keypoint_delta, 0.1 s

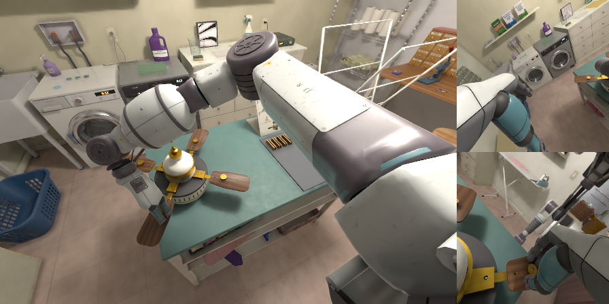R -238 560 267, -2 100 -2, 68 0 -73, 30, tips 21 33 153, 34 83 155, 9 83 154. L -591 125 57, 0 100 0, 42 0 -91, 119, tips 21 14 152, 30 -130 154, 6 -130 154. Base. Head -25 46. Camera 683, 0 72 69, 100 0 0

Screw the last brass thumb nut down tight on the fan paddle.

R497500498487500489518500517t500500500i500500500m500501500 L500500500500500499500500499 B500500500 E500500
